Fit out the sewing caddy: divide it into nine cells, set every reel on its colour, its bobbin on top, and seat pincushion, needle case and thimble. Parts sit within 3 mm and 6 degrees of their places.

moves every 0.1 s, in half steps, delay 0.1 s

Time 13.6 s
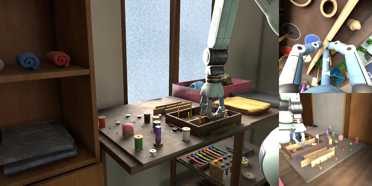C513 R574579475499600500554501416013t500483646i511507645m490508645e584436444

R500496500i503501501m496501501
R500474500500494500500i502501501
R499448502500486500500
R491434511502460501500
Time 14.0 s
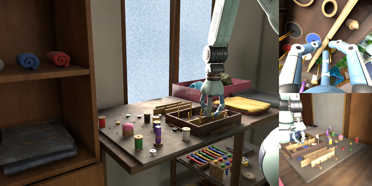C513 R574575476499600500557501418020t500482646i515509646m485509646e585434443

R484436523501436498500
R479450534501424498500
R473466540501422498500
R472480541501422498500
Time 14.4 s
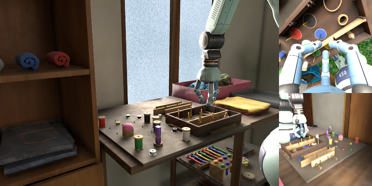C513 R570563481499600501588501453020t500482646i515509646m485509646e588429435

R472488541501422498500
R476494539501424498500
R476498539501424498500
R474502538500424500500
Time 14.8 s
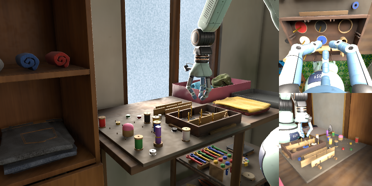C513 R564561490500600500599500511020t500482646i515509646m485509646e586431437

R475502536500424500500
R475504536503424499500
R475506536503422499500
R475506536501422498500
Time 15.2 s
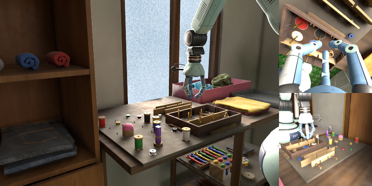C513 R559561498500600501577500564020t500482646i515509646m485509646e583435443

R474506538500424500500
R474508538500424500500
R476508539501424498500
R474510542503422499500
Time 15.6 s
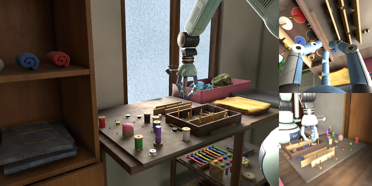C513 R553563507500600500528500596020t500482646i515509646m485509646e580440448

R471512543502424501500
R468516548500422500500
R468522548501424498500
R472530541503438499500
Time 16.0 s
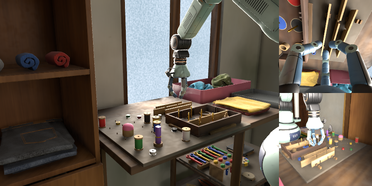C513 R547566517500600500470500595020t500482646i515509646m485509646e576447455

R478534531502456501500
R489522517500476500500
hold
R500500500
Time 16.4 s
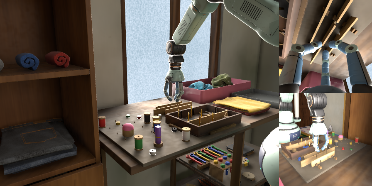C513 R543571523500600500444500583020t500482646i515509646m485509646e573456461

hold
R500502500t500498500i503501500m498501500
R500514500
R499528502502502501500m498501500
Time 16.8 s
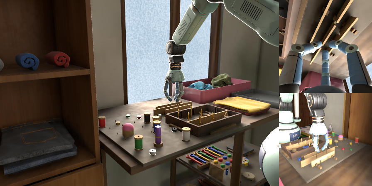C513 R543572523500600500444500583022t500481646i516509646m484510646e573456461

R499536502
R500536500
R500524500
R500514500
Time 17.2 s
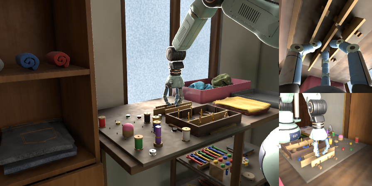C513 R543579523499600501445499584025t500480646i518510646m483510646e572459463

hold
hold
hold
Rt500505500i496498500m504497500
hold
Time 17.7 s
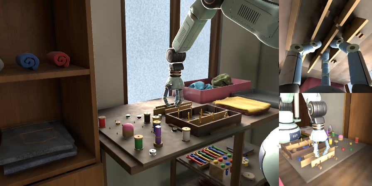C513 R543580523499600501445499584025t500480646i518510646m482510646e572460464

Ri496498500m504497500
Rt500505500i496498500m504498500
Ri496498500m504498500
Rt500504500i496498500m505498500
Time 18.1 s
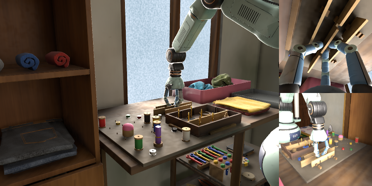C513 R543580523499600501445499584014t500485646i514508646m487507647e572460464

Rt500505500i496498500m505497500
Rt500499500i496497500m505497500
Rt500499500i501500500m505496500
Rt500503499i499499499m502498499
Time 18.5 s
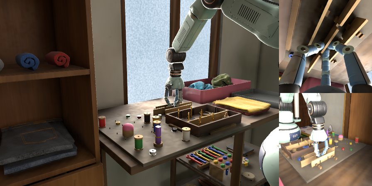C513 R543580523499600501445499584007t500488647i510506647m491506648e572460464

Rt500513494i487492492m513492491
Rt500523487i476486482m523485480
Rt500528482i471482475m529481472
Rm527482474
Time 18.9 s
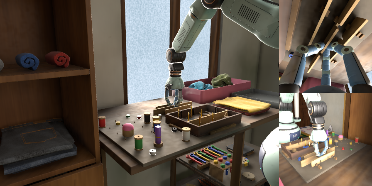C513 R543580523499600501445499584001t500490646i506505645m495505646e572460464

R501484498t500526483m527482474
R502458497
R514436478
R536426447498500499500
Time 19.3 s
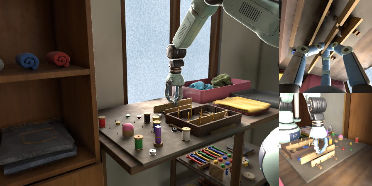C513 R543574522499600501445499584000t500490646i506505645m496505645e573458462

R554432421
R564448405
R567470400
R567492400
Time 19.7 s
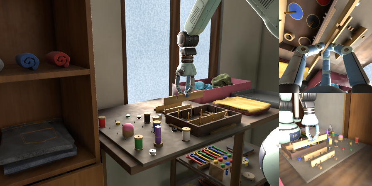C513 R557561501499600501445499584000t500490646i506505645m496505645e582437445

R555514419
R532538452
R513538482
R502520497497498498500
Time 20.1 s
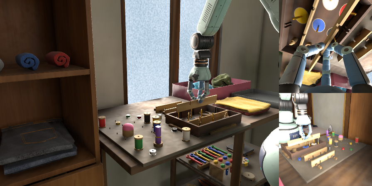C513 R565566489499600501445499584000t500490646i506505645m496505645e585433440

hold
R501500498
hold
R502500501500502500500
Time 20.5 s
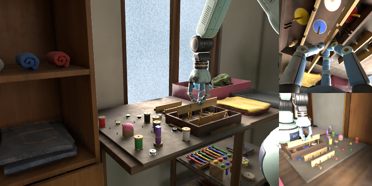C513 R565567489500600499444501583000t500490646i506505645m496505645e584434442

R501502503497504498500
R502504501
R500508500497500501500
R500510500498500503500
